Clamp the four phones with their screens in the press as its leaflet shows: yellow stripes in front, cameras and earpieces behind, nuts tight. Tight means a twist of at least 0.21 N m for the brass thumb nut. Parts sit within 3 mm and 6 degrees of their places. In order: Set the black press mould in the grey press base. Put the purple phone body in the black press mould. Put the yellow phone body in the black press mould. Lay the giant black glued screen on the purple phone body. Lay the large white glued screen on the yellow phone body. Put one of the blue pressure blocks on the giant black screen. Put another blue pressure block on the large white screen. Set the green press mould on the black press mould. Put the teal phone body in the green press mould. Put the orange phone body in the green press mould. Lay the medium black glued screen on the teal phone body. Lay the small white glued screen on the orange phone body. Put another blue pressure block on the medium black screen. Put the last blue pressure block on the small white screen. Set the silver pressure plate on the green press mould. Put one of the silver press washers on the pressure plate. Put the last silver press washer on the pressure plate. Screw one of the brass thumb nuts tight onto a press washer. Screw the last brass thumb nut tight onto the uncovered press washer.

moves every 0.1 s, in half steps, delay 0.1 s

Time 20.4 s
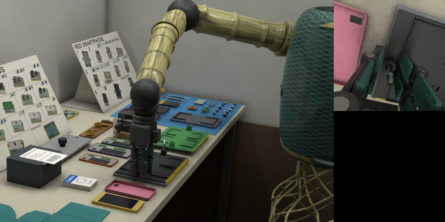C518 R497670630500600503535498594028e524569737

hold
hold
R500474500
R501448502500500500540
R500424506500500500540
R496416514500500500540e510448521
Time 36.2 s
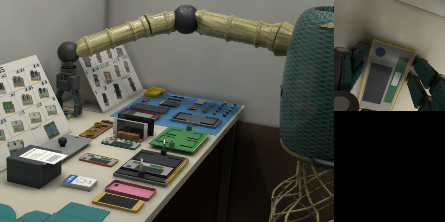C518 R419675776500600500594500466075e530582805

R502500499500500500484
hold
hold
hold
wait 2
R506480498500498500504
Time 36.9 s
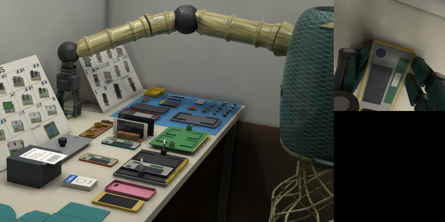C518 R420675776500600500594500466066e531582805

R516460494500494500500
R541454483500486500500
R567462471500478500500
R580464458500472500500
R584464447499468498500
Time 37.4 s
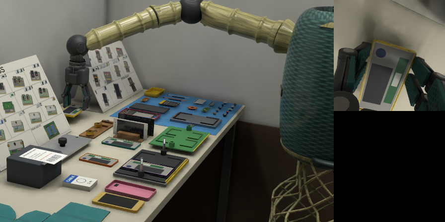C518 R428667772500600501597501476066e535573812

R581464438499466498500
R576464432500468497500
R571466426500468497500
R569468420499466498500
R566476417499466498500
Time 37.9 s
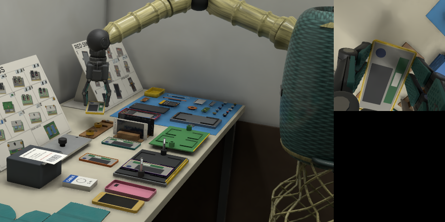C518 R451656753500600501600500510066e542560820

R563484414499466498500e497474481
R562492410499466498500
R559494410500466500500
R558494411500466500500
R557492409499466498500
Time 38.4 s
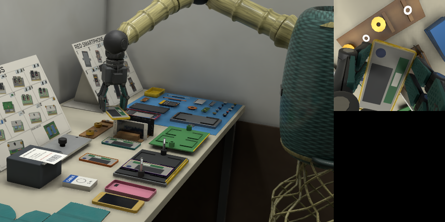C518 R468653729499600501591500541066e542553815

R555492408499466498500
R554492406499466498500
R551494406500466500500
R548494406500466500500
R548492406499466498500
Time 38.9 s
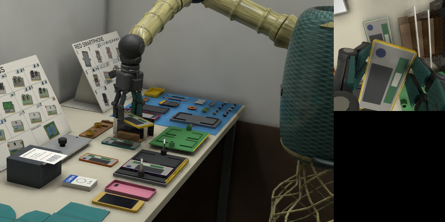C518 R483651703499600501573500569066e537551803

R548492406499466498500
R547492404500468500500
R546494406500468500500
R540498418499470498500
R531508434497476500500
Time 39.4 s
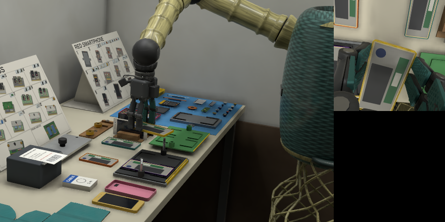C518 R496650677499600501547499588066e531550785

R521536453497484500500
R517562467500490500500
R510564478500492500500
R507548484
R503526492498498501500
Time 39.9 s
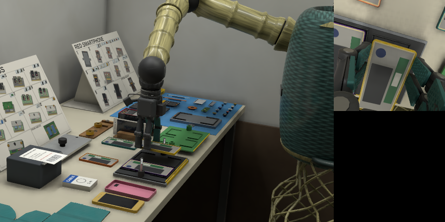C518 R501662666499600501535500594066e527557774

R503510497500498500500
R502502499
hold
hold
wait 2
R500514500
